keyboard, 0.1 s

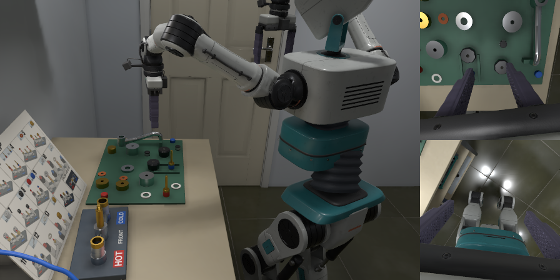R 243 323 1299, 0 100 0, 86 0 51, 128. L -166 518 1165, 0 100 -1, -22 1 98, 58. Base. Camera 685, 3 45 89, 100 -6 0

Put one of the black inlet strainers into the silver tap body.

L> a8 f23 w8 x27
